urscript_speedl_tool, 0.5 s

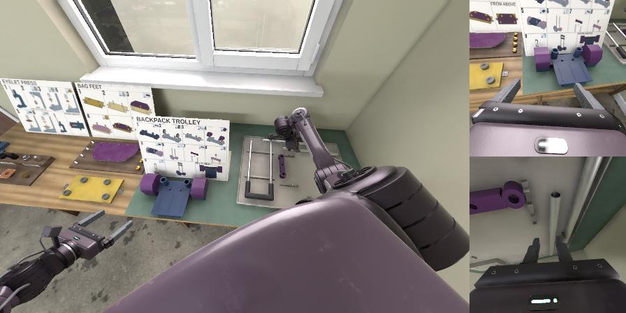R 331 640 522, 59 81 9, 8 -17 98, 33. L -418 569 141, 25 57 79, 95 0 -31, 110. Base. Head -30 54. Camera 711, 0 81 58, 100 0 0

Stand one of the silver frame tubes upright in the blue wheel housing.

speedl(in_tool([-0.066, 0.042, 0.084, 0.31, 0.00, -0.10]), a=5) # right
rq_move(180) # right
speedl(in_tool([0.001, 0.001, 0.000, 0.00, 0.00, 0.00]), a=5) # left
rq_move(0) # left
set_base([0.000, 0.000, 0.000])
set_head([0.00, 0.00])
